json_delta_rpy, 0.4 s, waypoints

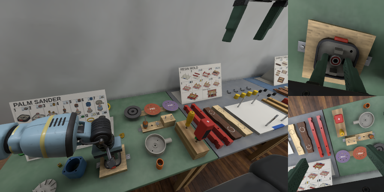R 405 -386 532, 0 0 -100, 0 100 0, 110. L 416 62 45, 0 0 -100, 0 100 0, 30. Base. Head -16 36. Camera 167 -24 567, 77 -22 -59, -28 -96 0

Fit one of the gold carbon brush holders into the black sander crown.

{"right": {"position": {"x": -0.1, "y": 0.1, "z": 0.1}}, "left": {"position": {"x": 10.5, "y": 48.7, "z": 36.9}, "rotation": {"roll": 0.1, "pitch": 0.3, "yaw": 5.4}}, "base": {"forward": 0.0, "left": 0.1, "turn_left": 0.0}}
